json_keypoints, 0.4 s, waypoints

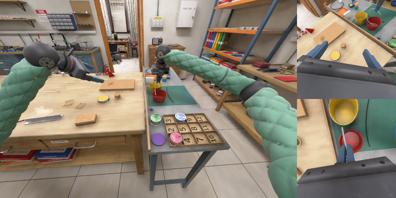R 823 -73 164, 21 5 -98, 14 -99 -2, 4. L 675 283 279, 70 -40 -60, -67 -65 -35, 110. Camera 164 2 490, 80 0 -60, 0 -100 0
{"right": {"points": [797.2, -78.8, 280.6, 821.3, -61.4, 163.7, 824.7, -85.2, 163.4]}, "left": {"points": [591.8, 331.2, 350.8, 631.8, 241.0, 256.5, 719.1, 325.9, 302.1]}}

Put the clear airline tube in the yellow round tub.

{"right": {"points": [833.2, -88.8, 320.7, 872.2, -70.2, 208.3, 875.2, -90.2, 207.9]}, "left": {"points": [591.7, 331.3, 350.8, 631.7, 241.1, 256.5, 719.1, 325.9, 302.0]}}
